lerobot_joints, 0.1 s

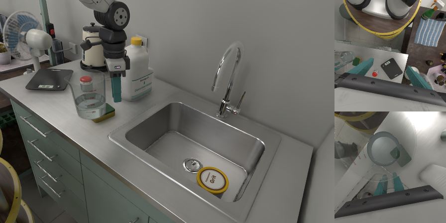R joints -6 28 -14 104 -6 46 30, 592 -221 276, 3 -3 -100, 53 85 -1, 20. L joints -15 -9 -3 108 -10 83 13, 403 152 537, 0 0 -100, 0 100 0, 110. Camera 153 -731 681, 69 46 -56, 62 -77 12
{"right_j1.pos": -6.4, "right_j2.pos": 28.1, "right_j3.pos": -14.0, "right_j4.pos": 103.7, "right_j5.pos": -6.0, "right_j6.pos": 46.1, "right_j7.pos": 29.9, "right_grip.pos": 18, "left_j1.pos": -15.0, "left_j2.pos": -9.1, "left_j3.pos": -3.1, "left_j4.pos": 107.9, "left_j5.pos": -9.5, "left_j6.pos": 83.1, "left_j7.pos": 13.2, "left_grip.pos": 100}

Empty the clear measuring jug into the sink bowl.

{"right_j1.pos": -3.5, "right_j2.pos": 27.8, "right_j3.pos": -17.0, "right_j4.pos": 102.5, "right_j5.pos": -5.5, "right_j6.pos": 46.7, "right_j7.pos": 31.8, "right_grip.pos": 0, "left_j1.pos": -15.0, "left_j2.pos": -9.1, "left_j3.pos": -3.1, "left_j4.pos": 107.9, "left_j5.pos": -9.6, "left_j6.pos": 83.1, "left_j7.pos": 13.2, "left_grip.pos": 100}
